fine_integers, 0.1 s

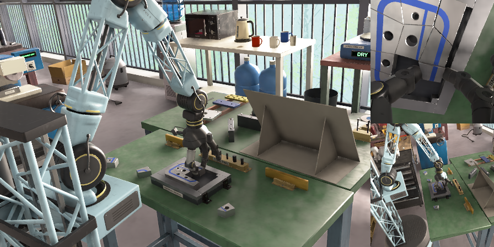R 516 -102 56, 5 1 -100, 100 4 5, 29, tips 0 -27 175, 30 98 176, 0 25 178, -30 98 175. Camera -524 -843 767, 74 56 -38, 57 -82 -9
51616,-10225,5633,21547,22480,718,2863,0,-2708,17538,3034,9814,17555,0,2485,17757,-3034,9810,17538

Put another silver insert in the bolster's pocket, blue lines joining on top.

51634,-10215,5689,21537,22483,736,1376,0,-933,16893,3034,9804,17562,0,-222,16657,-3034,9801,17545
